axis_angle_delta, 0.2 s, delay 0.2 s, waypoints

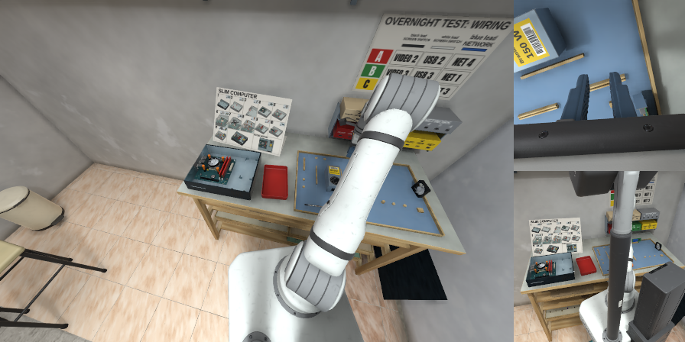R 541 -377 961, -1 1 -100, 83 -55 -1, 22. Base. Camera 0 141 1536, 64 -8 -76, -12 -99 0

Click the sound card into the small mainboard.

position: -0.5 -5.6 0.0; rotation: 0.00 -0.05 1.00 5.9
base: 0.1 0.0 0.0
